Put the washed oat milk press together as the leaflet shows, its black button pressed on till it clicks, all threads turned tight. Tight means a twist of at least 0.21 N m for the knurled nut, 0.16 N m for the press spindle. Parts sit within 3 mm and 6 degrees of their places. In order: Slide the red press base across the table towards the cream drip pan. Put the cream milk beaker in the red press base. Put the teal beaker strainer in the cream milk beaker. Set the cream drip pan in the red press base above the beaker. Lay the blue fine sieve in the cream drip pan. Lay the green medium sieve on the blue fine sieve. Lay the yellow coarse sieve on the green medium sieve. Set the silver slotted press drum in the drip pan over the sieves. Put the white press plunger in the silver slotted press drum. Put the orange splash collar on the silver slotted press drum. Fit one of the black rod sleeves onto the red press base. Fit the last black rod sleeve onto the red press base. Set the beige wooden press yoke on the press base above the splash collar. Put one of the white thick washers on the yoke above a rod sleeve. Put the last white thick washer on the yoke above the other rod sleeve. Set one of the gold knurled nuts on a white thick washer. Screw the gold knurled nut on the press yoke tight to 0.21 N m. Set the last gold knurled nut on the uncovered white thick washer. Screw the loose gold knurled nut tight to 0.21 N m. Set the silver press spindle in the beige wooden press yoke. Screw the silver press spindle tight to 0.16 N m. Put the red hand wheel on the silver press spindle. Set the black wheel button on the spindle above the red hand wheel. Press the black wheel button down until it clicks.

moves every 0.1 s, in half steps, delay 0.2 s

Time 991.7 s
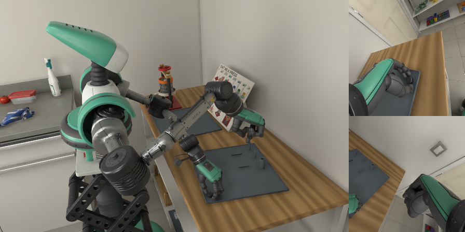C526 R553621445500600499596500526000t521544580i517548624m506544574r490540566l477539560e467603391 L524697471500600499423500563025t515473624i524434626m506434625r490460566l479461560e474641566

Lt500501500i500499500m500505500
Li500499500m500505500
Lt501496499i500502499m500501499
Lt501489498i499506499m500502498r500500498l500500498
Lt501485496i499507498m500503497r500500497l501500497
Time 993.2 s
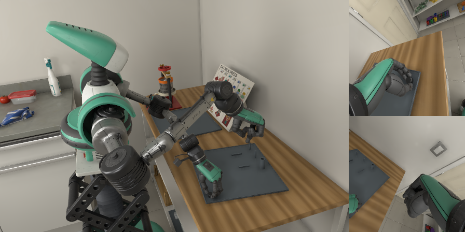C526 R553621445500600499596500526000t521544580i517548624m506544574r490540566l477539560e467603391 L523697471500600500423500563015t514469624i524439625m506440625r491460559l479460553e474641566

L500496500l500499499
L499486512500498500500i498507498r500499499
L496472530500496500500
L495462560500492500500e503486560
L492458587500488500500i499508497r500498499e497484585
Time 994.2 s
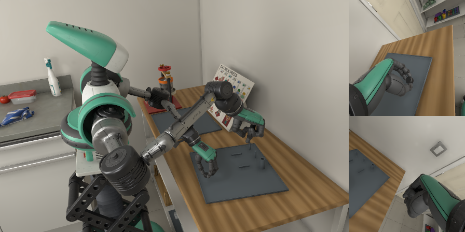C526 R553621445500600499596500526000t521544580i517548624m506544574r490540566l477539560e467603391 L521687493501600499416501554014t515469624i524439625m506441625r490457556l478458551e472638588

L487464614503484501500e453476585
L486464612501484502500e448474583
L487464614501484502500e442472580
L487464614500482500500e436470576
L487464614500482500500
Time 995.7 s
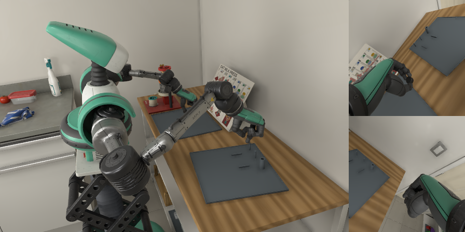C526 R553621445500600499596500526000t521544580i517548624m506544574r490540566l477539560e467603391 L510659580500600500401500512014t515469624i524439625m506440625r490457556l478458551e420616638

L476464610500484500500
L475464608500484500500
L476462610501482502500
L476462610501482502500
L475462608500484500500
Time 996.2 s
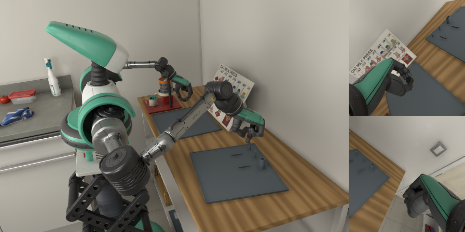C526 R553621445500600499596500526000t521544580i517548624m506544574r490540566l477539560e467603391 L505650608501600500400501498014t515469624i524439625m506441625r490457556l478458551e401607639

L472462607500484500500
L472460607500482500500
L471462608500482500500e478496495
L470462606502484499500e485502496
L468464607501484502500
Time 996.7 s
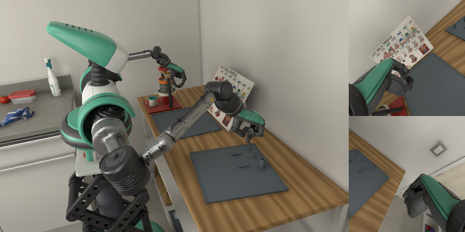C526 R553621445500600499596500526000t521544580i517548624m506544574r490540566l477539560e467603391 L498640636500600499402500482014t515469624i524439625m506440625r490457556l478458551e390602637

L468464607501484502500
L468464607500484500500
L465466606502482499500
L465466606502482499500
L465468606500484500500
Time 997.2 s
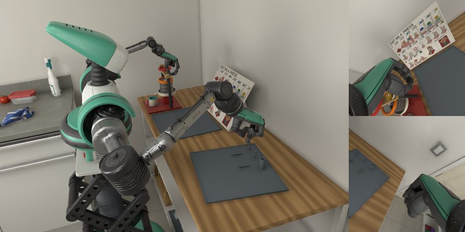C526 R553621445500600499596500526000t521544580i517548624m506544574r490540566l477539560e467603391 L490631665500600499405500468014t515469624i524439625m506440625r490457556l478458551e388602636

L466472608500484500500
L466478608501484502500
L468484607503484501500
L472492597502484499500
L478502581502486499500
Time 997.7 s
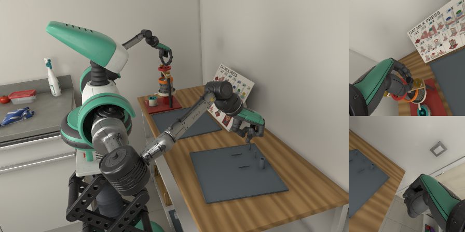C526 R553621445500600499596500526000t521544580i517548624m506544574r490540566l477539560e467603391 L482623693500600499411500455014t515469624i524439625m506441625r490457556l478458551e395603638

L486512560503490501500
L493518536
L498516519
L499508507
hold
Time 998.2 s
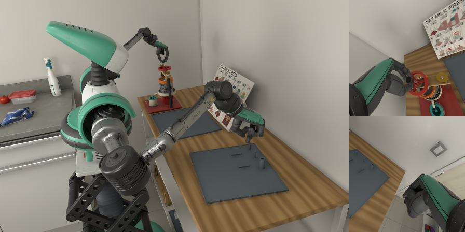C526 R553621445500600499596500526000t521544580i517548624m506544574r490540566l477539560e467603391 L476624711500600500416500446014t515469624i524439625m506440625r490457556l478458551e405604639

hold
Lt503487496i498509497m500504499
L500500500
hold
hold
hold
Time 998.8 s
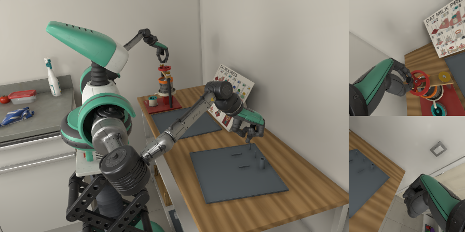C526 R553621445500600499596500526000t521544580i517548624m506544574r490540566l477539560e467603391 L476625712500600501416500446014t515469624i524439625m506440625r490457556l478458551e405604639

L501502497
L504504494502500499500
L503506492
L501508493502500499500
L501508493
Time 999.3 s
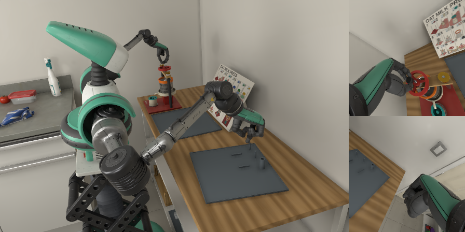C526 R553621445500600499596500526000t521544580i517548624m506544574r490540566l477539560e467603391 L477626711500600501416501446014t516469624i524439625m506441625r490457556l478458551e404604639

L502508495502500499500
L501506497
L501508497
L499508498
L500508500
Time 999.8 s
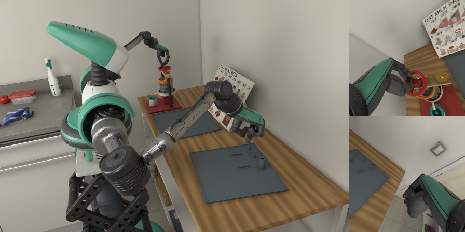C526 R553621445500600499596500526000t521544580i517548624m506544574r490540566l477539560e467603391 L477628710501600503416502446014t516469624i524439625m506441625r490457556l478458551e401604639

L500508500
L500510500
L498508501
L500508500
L500508500
